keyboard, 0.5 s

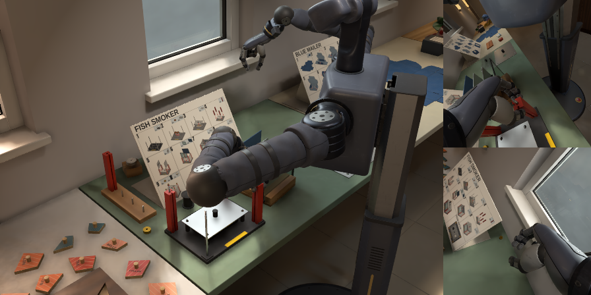R 109 729 1761, 0 100 0, -98 0 18, 22, tips 15 28 125, 24 65 125, 6 66 126, -10 40 66, -22 39 60. L 101 906 1241, 10 99 -13, -71 -2 -70, 20, tips 15 -28 125, 24 -63 125, 6 -64 125, -10 -43 56, -22 -42 51. Base. Camera 1062, -1 53 85, 100 1 0

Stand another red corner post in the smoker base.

L> z16 thumb 0 9 0 index 0 -9 0 middle 0 -9 0 ring 1 3 5 little 0 1 4
